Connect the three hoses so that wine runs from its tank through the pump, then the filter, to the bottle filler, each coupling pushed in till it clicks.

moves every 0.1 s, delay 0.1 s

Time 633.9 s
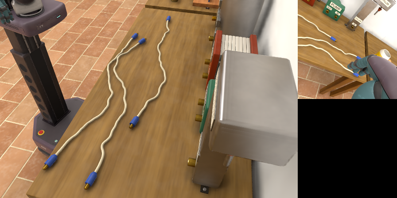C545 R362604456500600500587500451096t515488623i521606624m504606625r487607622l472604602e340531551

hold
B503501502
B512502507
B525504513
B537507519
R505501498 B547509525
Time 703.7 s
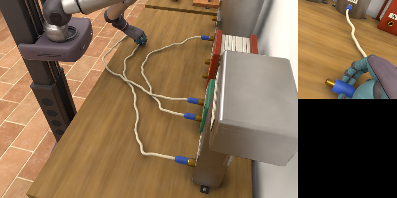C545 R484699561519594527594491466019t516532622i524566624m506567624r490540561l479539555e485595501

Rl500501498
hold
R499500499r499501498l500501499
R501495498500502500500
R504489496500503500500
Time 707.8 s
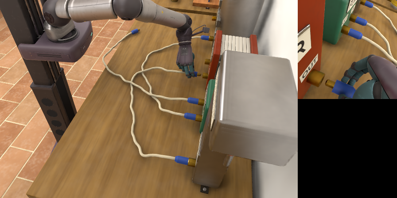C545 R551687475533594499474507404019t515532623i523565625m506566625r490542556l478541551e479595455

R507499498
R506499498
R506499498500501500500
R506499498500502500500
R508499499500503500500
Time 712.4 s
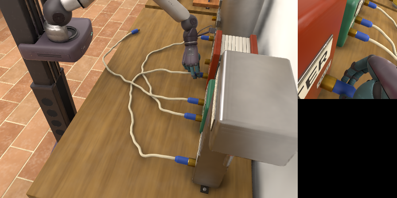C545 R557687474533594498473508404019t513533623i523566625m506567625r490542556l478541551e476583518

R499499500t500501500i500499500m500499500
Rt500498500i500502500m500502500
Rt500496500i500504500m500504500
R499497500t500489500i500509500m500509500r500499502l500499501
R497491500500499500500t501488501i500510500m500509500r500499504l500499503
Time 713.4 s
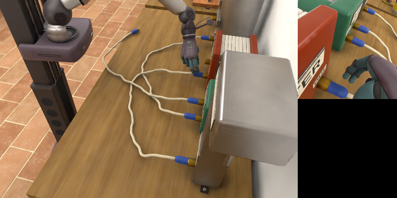C545 R554677476534594500478507403043t515518624i523577625m506576625r490541564l479539557e471578523

R462486550498489500500r500500502l500500502
R460495554498489500500
R459500555498489500500
R459501556498489500500
R459501556498489500500
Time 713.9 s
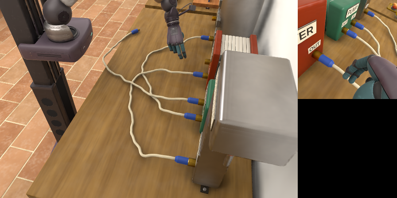C545 R536672500534594502495504400043t515518624i523577625m506576625r490540566l478540559e451566539

R460501556498489500500
R459502556498489500500
R460502557498489500500e459494522
R459501557498489500500e457497522
R459501557498489500500
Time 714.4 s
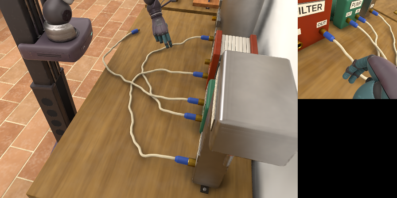C545 R520673524533594505511501401043t515518624i523577625m506576625r490540566l478540559e433563550

R459501556498489500500
R460502556498489500500
R460502556498488500500
R460502556498488500500
R459501557498489500500
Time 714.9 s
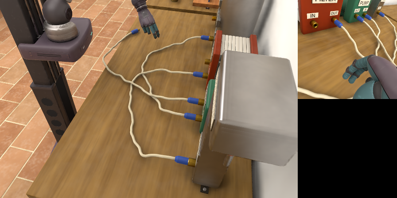C545 R503674548533594507528497404043t515518624i523577625m506576625r490540566l478540559e416564556

R460501557498489500500
R460501557498489500500
R460502556498489500500e472506507
R460503556498489499500e478506506
R461508554498489500500
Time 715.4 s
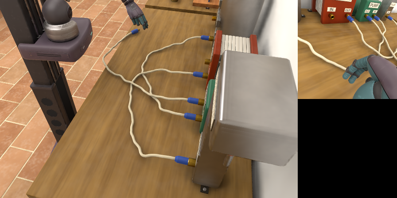C545 R488675570532594509541495409043t515518624i523577625m506576625r490540566l478540559e405565559

R465515550498489500500
R470524543499490500500
R476533533499491499500
R483535523499493499500
R488530514t500499500
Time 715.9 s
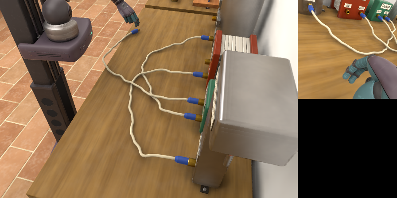C545 R474685590531594511555491417043t515518624i523577625m506576625r490540566l478540559e397575565

R494521507500497500500
R497511502
hold
hold
hold
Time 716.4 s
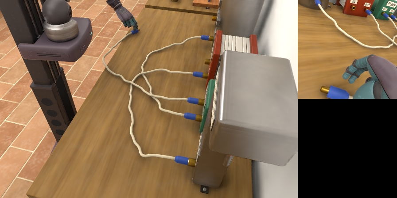C545 R472691592531594511557491418044t514517624i523577625m506576625r490540566l478540559e396579567

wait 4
R501499499
hold
hold
R500500499
hold
hold
R500501499500499500500
R501502499500497500500t501503500i500496500m500497500
R502506498500494500500t501506500i500497500
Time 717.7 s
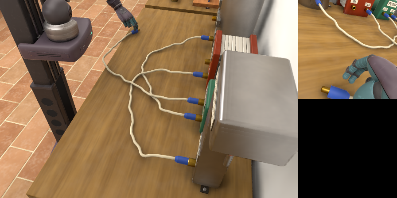C545 R473691592531594512558491419043t515518624i523576625m506576625r490540566l478540559e396579567

R503509498500492500500t500503500m500497500
R503514498500493500500
R502516499500495500500t501509498i500495499m500495498r500500498l501500499
R501515499t500503500i501496500m500496500r499500500l501499501
R500513499t500499500i500501500m501500500r500500501
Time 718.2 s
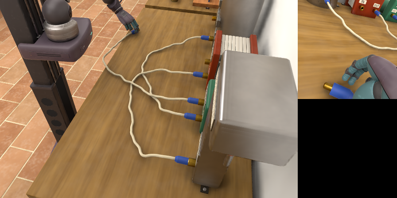C545 R474696592530595514564491424030t515525623i523571625m506570624r490540565l479540559e395582568

R500508499t500506499i500497500m500496500r500500499l500500499
R500504499t500500501i500498500m500499500r501500500l500501500
Rt500506499i500496499m500497499r500500499l500500499
Rt500499501i500498501m500498501r500500501l500500501
Rt500503501i500497501m500497501
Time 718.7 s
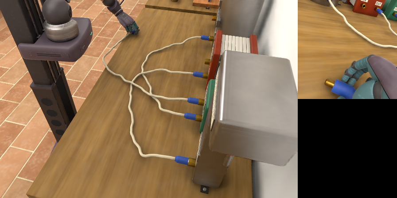C545 R474699592529595514565491424024t515528624i524568625m506567625r490540565l479539559e395584570

Rm500496501
Rt500504500i500494500m500495500
Rt500500499i500496500m500500499
Rt501512497i499494498m500495498r500500499l500500499
Rt502523493i499491497m499491496r500500497l500500497
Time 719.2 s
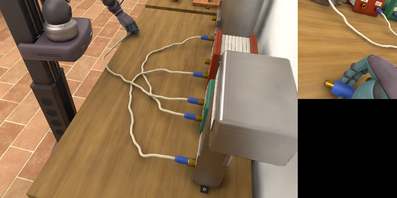C545 R474699592529595514565491424021t515528624i524564626m506565625r490540566l479539559e395584570

Rt503531488i498487495m499487494l501500497
Rt503529489i498486495m499487494r500500497
Ri498485495m500486494r500500497l501501498
R500500499l501500498
Rr500500497l500500498
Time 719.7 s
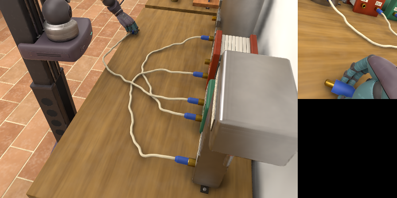C545 R474699592529595514565491424018t515531624i524564625m507564625r490540561l479540555e395584570

Rr500500497l500500498
hold
R500499499r500501497l500501498
R501494497
R503488494500502500500
R507477490500504500500r499501499l500501499
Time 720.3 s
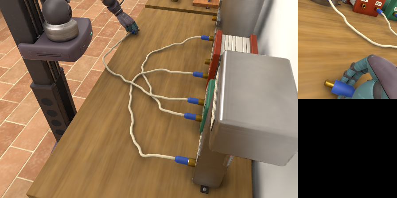C545 R474698592529595514565491424018t515531624i524564625m507564625r491541557l479541552e395583569

R511466486500506500500
R515454482501507501500
R518446478501508501500r500502499e514460477
R520442475501510501500e515459475
R523444471500511500500e515463474
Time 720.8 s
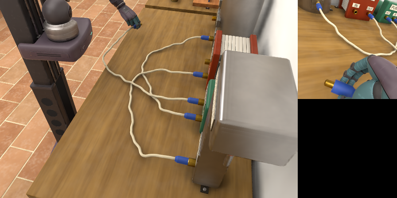C545 R479682586530595512557492419018t515531624i524564625m507564625r490543556l478542551e400569562

R529455464501513500500e518472479
R535469457501513500500
R540485451501514500500
R543497448501514500500
R543504447501515500500
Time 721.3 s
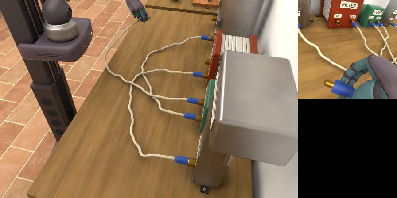C545 R493667569531595508541494409018t515531624i524564625m507564625r490543556l478542551e409561555

R543507447501515500500
R543507448501514500500
R543507448501514500500
R543507447501514500500t504528489m499487495
R543507447502514500500
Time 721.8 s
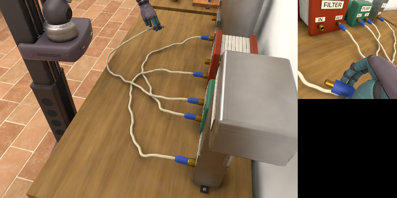C545 R512670548532595502521495402018t515531624i524564625m507564625r490543556l478542551e425565555

R543507447502514500500
R543506447502514500500
R543506447501514500500
R543506447501514500500
R542507447501514500500
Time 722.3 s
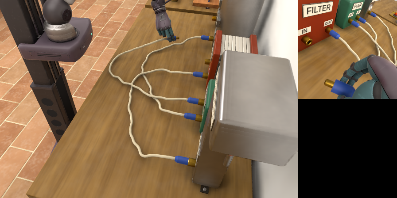C545 R531673526532595498501497400018t516531624i524564625m507564625r490543556l478542551e444572550

R542508449501514500500
R540513454501513500500
R538518462501512500500
R533523472501510499500
R528525482501508499500
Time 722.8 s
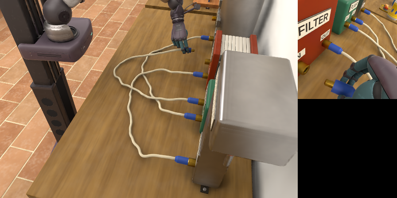C545 R549679507530595493482499402018t516531624i524564625m507564625r490543556l478542551e463584541

R521523489501506499500
R515519494
R508511496
hold
hold
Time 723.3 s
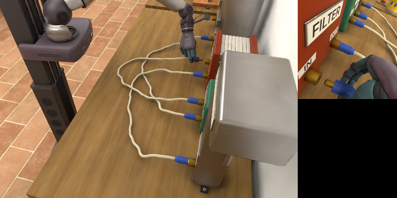C545 R557687503530595492475500403018t516531624i524564625m507564625r490543556l478542551e470592538

R500499499
hold
hold
R502500498500501500500
R505500498500502499500
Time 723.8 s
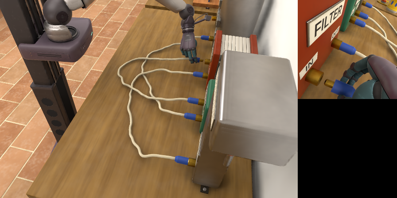C545 R557687503530595492475500403018t516531624i524564625m507564625r490543556l478542551e470593538

R507500497
R507499497
R506499496
R506499497
R506499498500501500500
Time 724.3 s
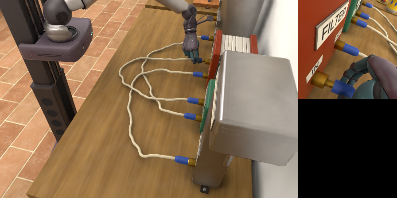C545 R560688502531595491473500404018t515531624i524564625m507564625r490543556l478542551e472596536

R506499498500503500500
R508498499500504500500t505528489
R510499499500505499500
R512498499500505499500
R511498499500505499500
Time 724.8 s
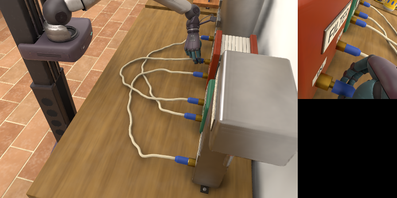C545 R563688502530595489467499405018t515531624i524564625m507564625r490543556l478542551e475600533

R512497499500504499500
R514497499500504499500
R516497499501503499500t505528489m499486494
R516497499501503498500
R514498498501500498500
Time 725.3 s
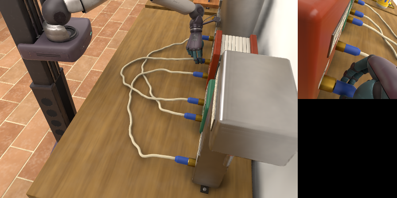C545 R565687502528595487461499408018t511532624i524565626m506566626r490543556l478542551e478605530

R510498499500496498500
R508499498500494498500
R506499498500494498500
R502499498500493498500
R499499498500493499500
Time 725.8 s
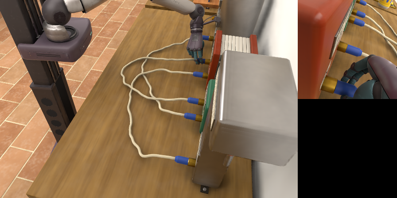C545 R565688501529595489464500407018t511533623i523565626m505567626r490543556l478542551e477603531

R497499498500493499500
R497499498500494499500
R497499499t504527489i498485495
hold
hold
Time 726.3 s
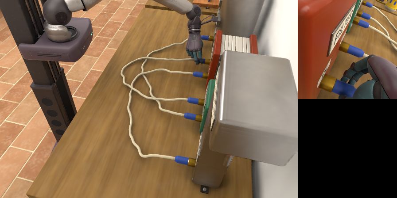C545 R564688501531595491471500404018t514532624i524565626m506565625r490543556l478542551e475599533

hold
R499499499500500500500t501521492i498489496m500490496
R500499499t500507498i499496499m500496499
R500499499501501500500t500499500i500501500m500501500
R499498499t500497500i500503500m500503500
R498493499t500496500i500505500m500505500
R497486500500500500500t501483500i500515500m500516500r500498504l500499502
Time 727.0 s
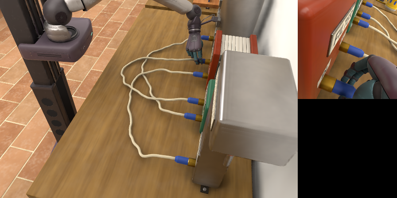C545 R564687501531595491470501405024t514529624i523568626m506568626r490543556l478542551e475599533

R494473500t501485500i500512500m500513500r500499503l500498505
R489462502t501490500i500507500m500507500r500498507l500499504
R480453504r500500504e481459506
R470450507r500500504l501500502
R465454508r500500502
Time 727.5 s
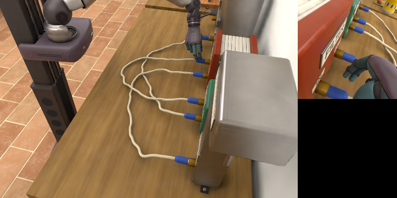C545 R560674502531595491470501405050t515514624i523580626m506580626r490541562l478540556e469585535

R464461508r500500502l500500502
R470472507l500500502
R478481505r500499501
R487489502r500499501
Rr500499501l500499501
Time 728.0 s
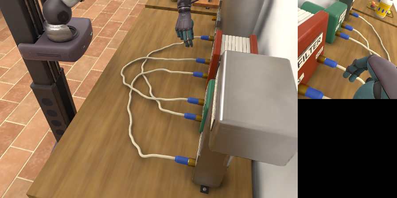C545 R548661506531595491470501405050t515514624i523580626m506580626r490541565l478540559e458573538

hold
hold
Rl501500500
hold
hold
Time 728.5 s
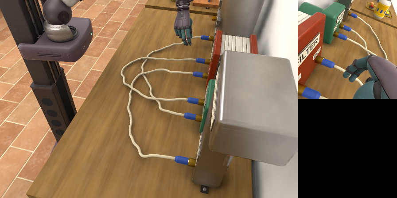C545 R547660506531595491470500405050t515514624i523580626m506580626r490540566l479539559e458572538

hold
R498499499
hold
hold
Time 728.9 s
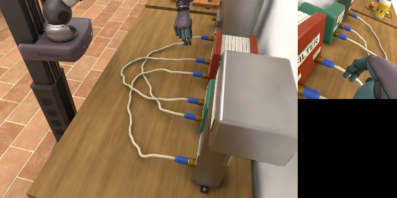C545 R547660506530595491470500405050t515514624i523580626m506580626r490540566l479539559e458572538

R498499499
hold
hold
hold
hold
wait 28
done
